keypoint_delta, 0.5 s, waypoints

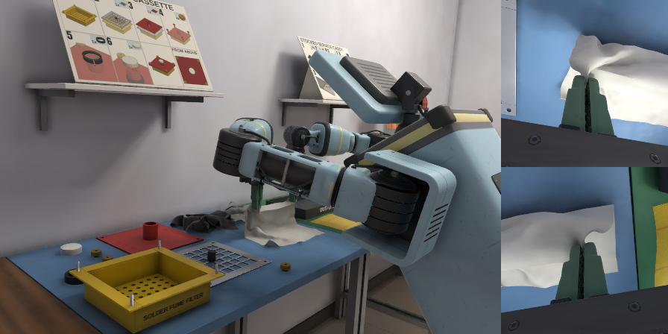R 157 304 1357, 0 100 0, 67 0 74, 2. L 30 300 1220, 0 100 0, 66 0 75, 2. Base. Camera 410, 1 15 99, 100 -4 0

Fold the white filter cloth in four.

R519511479503501504497501497 L517513482499499496505499503 B500500500
